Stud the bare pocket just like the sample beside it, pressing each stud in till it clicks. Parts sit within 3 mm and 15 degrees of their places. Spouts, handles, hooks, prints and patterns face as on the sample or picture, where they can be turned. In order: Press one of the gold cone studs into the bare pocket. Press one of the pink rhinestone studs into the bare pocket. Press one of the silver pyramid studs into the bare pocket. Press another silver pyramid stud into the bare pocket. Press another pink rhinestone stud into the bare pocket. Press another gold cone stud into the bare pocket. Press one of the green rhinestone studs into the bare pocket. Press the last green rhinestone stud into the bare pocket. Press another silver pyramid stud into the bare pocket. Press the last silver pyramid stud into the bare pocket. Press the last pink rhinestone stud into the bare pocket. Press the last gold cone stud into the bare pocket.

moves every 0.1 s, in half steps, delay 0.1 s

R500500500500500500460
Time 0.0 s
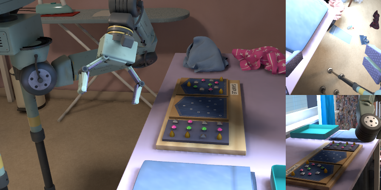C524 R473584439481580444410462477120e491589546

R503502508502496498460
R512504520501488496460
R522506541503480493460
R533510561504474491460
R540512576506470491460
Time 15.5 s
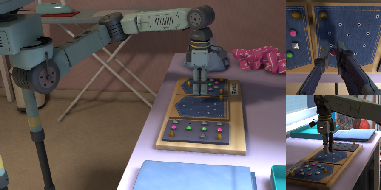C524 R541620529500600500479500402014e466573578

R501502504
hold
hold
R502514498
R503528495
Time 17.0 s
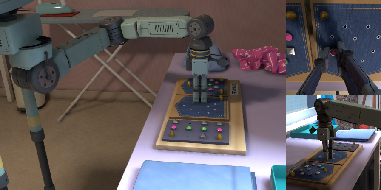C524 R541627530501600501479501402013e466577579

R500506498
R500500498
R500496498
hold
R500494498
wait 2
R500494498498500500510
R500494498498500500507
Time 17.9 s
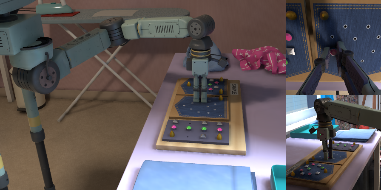C524 R541627530500600501479501402013e466577579

hold
hold
R500496502
R500486502
R500476498
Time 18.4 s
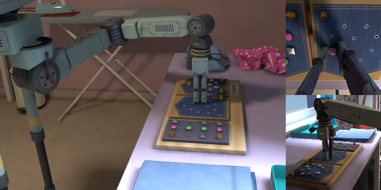C524 R541625530500600500479500402021e466577579

R500472490
R499474474500500500504
R497480452
R493486428
R493492404
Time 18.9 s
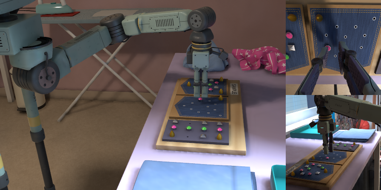C524 R541619522500600500479500402025e470573574

R491498396
R492500392
R492502398500500500500
R492504410
R494506432
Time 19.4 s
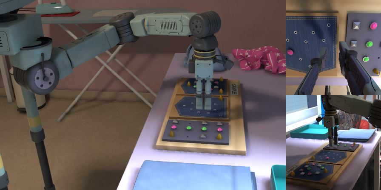C524 R539619495500600500479500402025e480571561

R498506458
R500506478
R499504492
hold
hold
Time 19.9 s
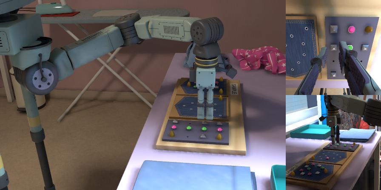C524 R538620487500600500479500402025e483571557

hold
R500514500
R500528502
R500530502
R500524500
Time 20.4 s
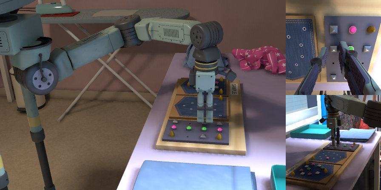C524 R538624487500600500479500402025e483573558

R500514500
R500508500500500500475
hold
R500498500
hold
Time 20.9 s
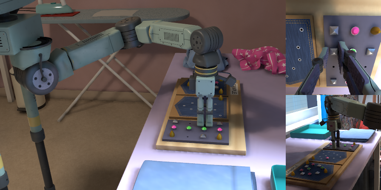C524 R538626487500600500479500402016e483574558

hold
hold
R500498500
R500490500
R500478502
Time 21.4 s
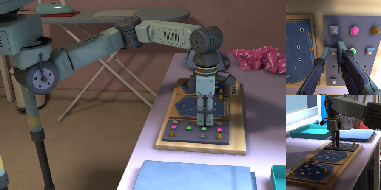C524 R538625487500600500479500402015e483573558

R501470506
R505468515
R511474537
R517480558e483502528
R521488584
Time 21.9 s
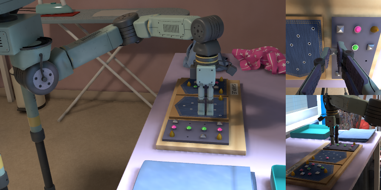C524 R540618494500600500479500402015e480571561

R526496599
R528500607
R528502607
R526504597
R520506578
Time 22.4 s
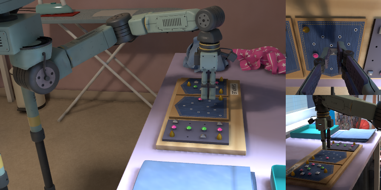C524 R547618521500600499479499402015e473573571

R514510556
R508510531
R504508513
hold
hold
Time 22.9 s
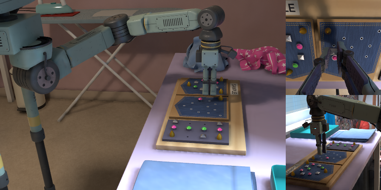C524 R549620529500600500479500402015e471574573

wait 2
R502512498
R503526495
R501528496
R500522498
R500518500
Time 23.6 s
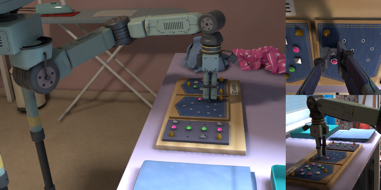C524 R549624528500600500479500402015e472576573

R500520500
R500522500
R500524500
hold
hold
